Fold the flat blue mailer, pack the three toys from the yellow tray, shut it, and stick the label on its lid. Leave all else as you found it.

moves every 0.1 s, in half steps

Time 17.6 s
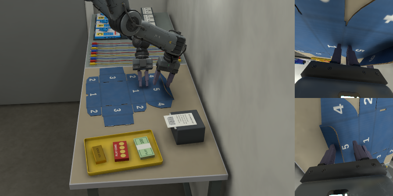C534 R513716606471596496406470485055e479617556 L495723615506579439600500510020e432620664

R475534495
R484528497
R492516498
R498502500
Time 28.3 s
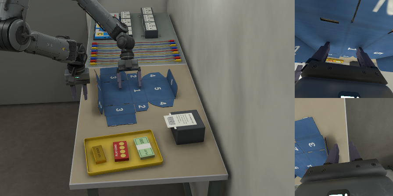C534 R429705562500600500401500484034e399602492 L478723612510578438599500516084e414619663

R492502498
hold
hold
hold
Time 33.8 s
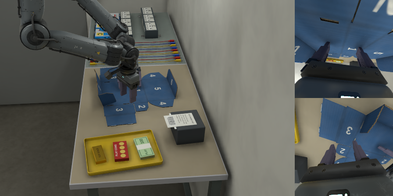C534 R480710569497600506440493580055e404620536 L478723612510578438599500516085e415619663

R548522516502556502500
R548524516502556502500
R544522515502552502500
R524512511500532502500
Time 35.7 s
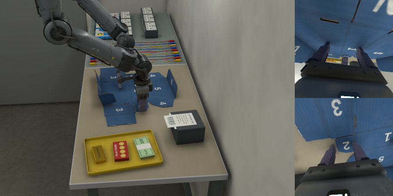C534 R492724574498600509483491598055e420620547 L478723612510578438599500516085e415619663

R497516503 L490520500
R496508507
R494504517
R492504527
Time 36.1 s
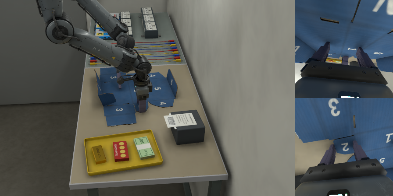C534 R492725575499600507483493598056e421620548 L478723612510578438599500516085e415619663

R493500525
R493492523
R493480525
R492468529
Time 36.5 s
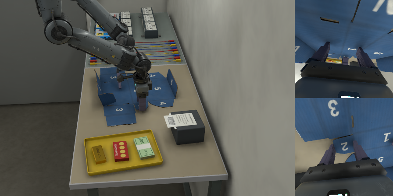C534 R492723575499600506483494598057e420620548 L478723612510578438599500516085e414619663

R490460537
R489460543
R490476537
R493494521
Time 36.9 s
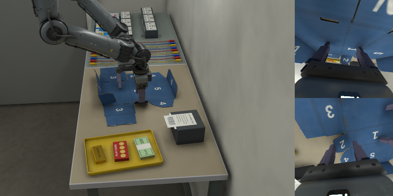C534 R491715579499600506483494598056e415620548 L478723612510578438599500516085e414619663

R499504487
R504512460
R504538462
R501560488
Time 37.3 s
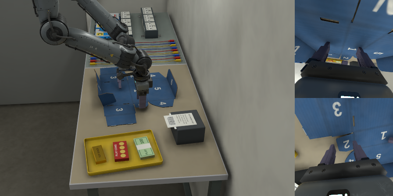C534 R492719574498600508483492598055e417620547 L478723612510578438599500516085e415619663

R496544520
R493514531
R493490523
R491478523
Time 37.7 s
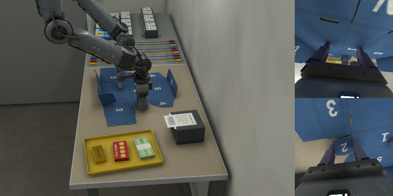C534 R492722577499600507483492598056e420620548 L478723612510578438599500516085e414619663

R490472527
R490472529
R491474531
R491476531502500500500
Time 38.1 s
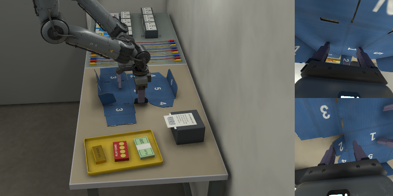C534 R491716583499600508483491598055e416620549 L478723612510578438599500516085e415619663

R491480533510500502500
R491484533518500504500
R492490537522500505500
R492496539520500504500
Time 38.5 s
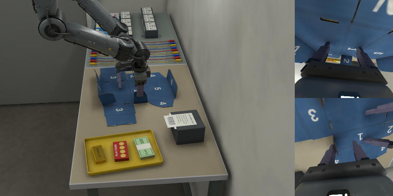C534 R489713590497598519483480597055e414620555 L478723612510578438599500516085e415619663

R490504539518500504500
R491512535516500503500
R491522531510500502500e518498504
R495530525e524500495
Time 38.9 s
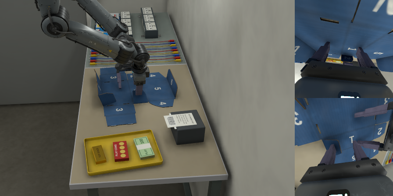C534 R488717598494595530484469594055e416619559 L478723612510578438599500516085e415619663

R497532516e523500497
R496530511e520498500
R497518503
hold
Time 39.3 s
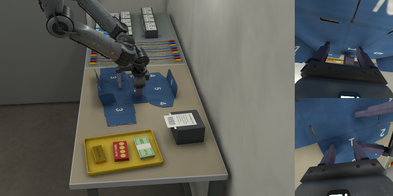C534 R487721601494595530484470594055e420619559 L478723612510578438599500516085e415619663

hold
R497498497
R498480489
R501462478
R503462466494500499500
